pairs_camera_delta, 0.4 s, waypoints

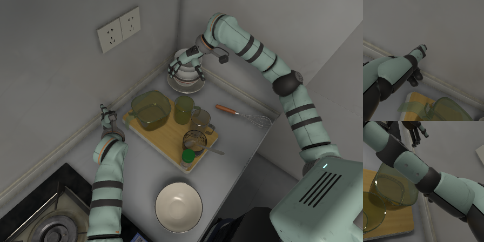R 13 -166 782, -9 53 85, -99 7 -15, 73, tips 103 4 28, 18 89 104, 3 90 105. L -198 -29 733, 41 -55 73, 88 4 -47, 0, tips 54 -80 67, 19 -68 88, 4 -71 93. Camera 796, 9 -52 -85

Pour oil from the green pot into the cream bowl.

R: position x=+0 y=-1 z=+0 rotation rx=-0.1 ry=-0.1 rz=+0.0 grip=-1 thumb thumb_x=+0 thumb_y=+0 thumb_z=+0 index index_x=+0 index_y=+0 index_z=+0 middle middle_x=+0 middle_y=+0 middle_z=+0 | L: position x=-12 y=-12 z=+57 rotation rx=+8.0 ry=+3.9 rz=-7.4 thumb thumb_x=+1 thumb_y=+0 thumb_z=+0 index index_x=+0 index_y=+1 index_z=+0 middle middle_x=+0 middle_y=+0 middle_z=+0
